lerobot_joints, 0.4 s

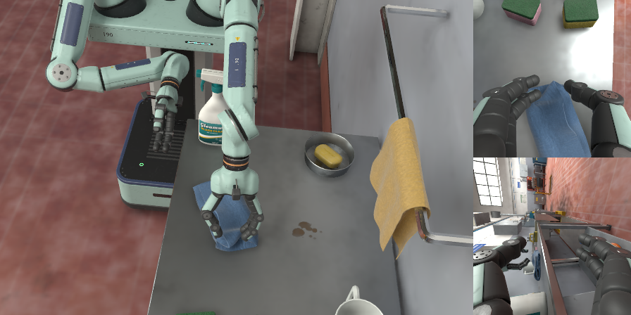R joints 28 118 45 122 32 -150 154, 536 56 875, 98 -1 -21, -21 0 -98, 96, tips 0 -60 177, 15 59 178, -15 59 178. L joints -1 66 -17 45 -17 50 82, 903 310 968, 43 3 -90, 16 -99 4, 44, tips 0 34 177, 15 -32 178, -15 -33 178. Torso joints 584. Camera 1563 322 2033, -64 -2 -77, -8 100 5
{"right_j1.pos": 27.9, "right_j2.pos": 118.0, "right_j3.pos": 44.8, "right_j4.pos": 122.4, "right_j5.pos": 31.8, "right_j6.pos": -149.6, "right_j7.pos": 154.0, "right_grip.pos": 63, "right_thumb_x.pos": 0.0, "right_thumb_y.pos": -60.4, "right_thumb_z.pos": 176.6, "right_index_x.pos": 15.2, "right_index_y.pos": 58.6, "right_index_z.pos": 178.0, "right_middle_x.pos": -15.2, "right_middle_y.pos": 58.5, "right_middle_z.pos": 178.0, "left_j1.pos": -1.2, "left_j2.pos": 65.6, "left_j3.pos": -17.3, "left_j4.pos": 45.1, "left_j5.pos": -17.3, "left_j6.pos": 49.7, "left_j7.pos": 82.2, "left_grip.pos": 29, "left_thumb_x.pos": 0.0, "left_thumb_y.pos": 33.9, "left_thumb_z.pos": 176.5, "left_index_x.pos": 15.2, "left_index_y.pos": -32.3, "left_index_z.pos": 177.9, "left_middle_x.pos": -15.2, "left_middle_y.pos": -32.6, "left_middle_z.pos": 178.0, "t1.pos": 583.9}

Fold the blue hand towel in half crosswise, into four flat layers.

{"right_j1.pos": 27.9, "right_j2.pos": 118.0, "right_j3.pos": 44.8, "right_j4.pos": 122.4, "right_j5.pos": 31.8, "right_j6.pos": -149.7, "right_j7.pos": 154.0, "right_grip.pos": 64, "right_thumb_x.pos": 0.0, "right_thumb_y.pos": -60.6, "right_thumb_z.pos": 176.6, "right_index_x.pos": 15.2, "right_index_y.pos": 58.4, "right_index_z.pos": 177.9, "right_middle_x.pos": -15.2, "right_middle_y.pos": 58.7, "right_middle_z.pos": 177.9, "left_j1.pos": 10.3, "left_j2.pos": 64.6, "left_j3.pos": -1.3, "left_j4.pos": 44.1, "left_j5.pos": -10.5, "left_j6.pos": 49.3, "left_j7.pos": 61.3, "left_grip.pos": 29, "left_thumb_x.pos": 0.0, "left_thumb_y.pos": 33.9, "left_thumb_z.pos": 176.6, "left_index_x.pos": 15.2, "left_index_y.pos": -32.7, "left_index_z.pos": 178.0, "left_middle_x.pos": -15.2, "left_middle_y.pos": -32.9, "left_middle_z.pos": 178.1, "t1.pos": 583.9}
